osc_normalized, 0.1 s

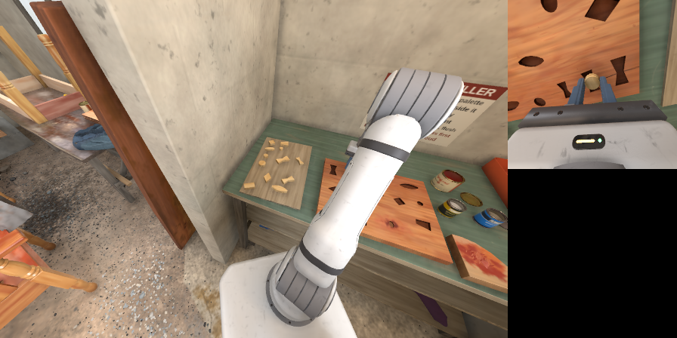R 425 -405 74, 0 1 -100, 69 72 1, 28. Base. Camera 2 134 627, 67 -14 -73, -21 -98 0

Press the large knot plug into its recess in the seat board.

[-0.053, -0.171, 0.000, -0.001, 0.000, -0.067, 0.67, 0.000, 0.000, 0.000]
